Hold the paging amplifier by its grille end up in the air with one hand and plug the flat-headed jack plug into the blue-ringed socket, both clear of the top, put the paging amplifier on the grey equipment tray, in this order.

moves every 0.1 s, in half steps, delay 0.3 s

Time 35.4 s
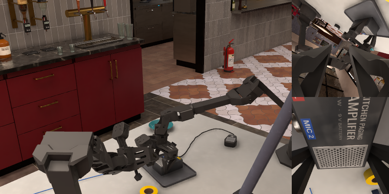C521 R506678508483597485548495413066 L501641472561537570423548543029

R524372513500500509500
R548370517
R573380518
R582394518
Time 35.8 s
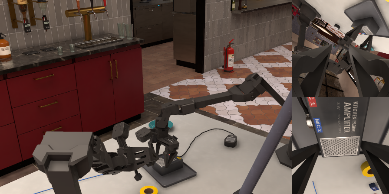C521 R507670508483597484548494412066 L501641472561537570423548543029

R574416515
R554436511
R531452509
R513462505
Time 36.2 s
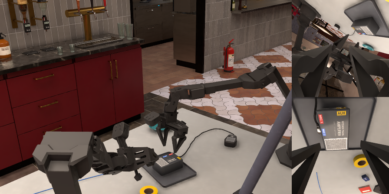C521 R517656510483597485548495412066 L501641472561537570423548543029

hold
hold
hold
hold
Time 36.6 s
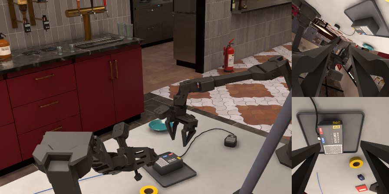C521 R524652512483597485548495412066 L501641472561537570423548543029

hold
hold
hold
hold
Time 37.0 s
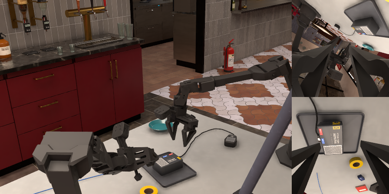C521 R524652512483597485548495412066 L501641472561537570423548543029

hold
hold
hold
hold
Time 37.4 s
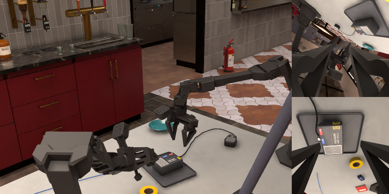C521 R524652512483597485548495412066 L501641472561537570423548543029

done
